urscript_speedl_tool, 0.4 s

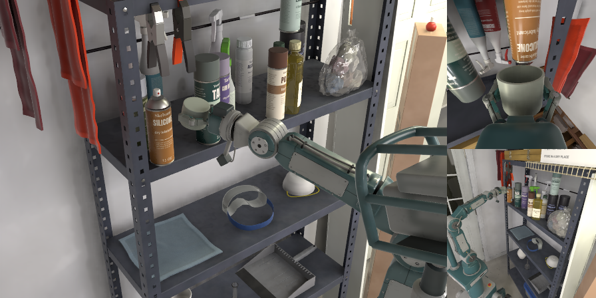R -80 504 1025, -85 -6 53, -53 0 -85, 58. Base. Camera 1073, 0 51 86, 100 1 0

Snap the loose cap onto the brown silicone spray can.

speedl(in_tool([-0.045, 0.017, 0.010, -0.02, -0.02, 0.01]), a=5)
rq_move(74)
set_base([0.000, 0.000, 0.000])
